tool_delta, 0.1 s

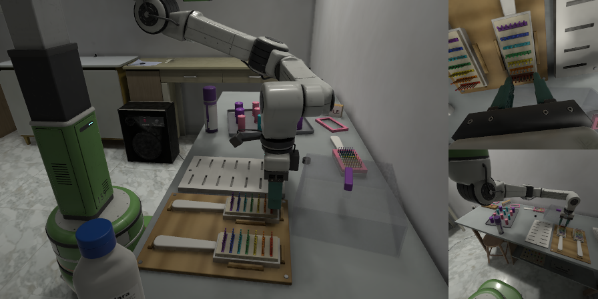R 101 408 569, 0 100 0, 15 0 99, 42. Base. Camera 1314, -1 45 89, 100 3 0

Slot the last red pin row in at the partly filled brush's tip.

R500500502500500500496
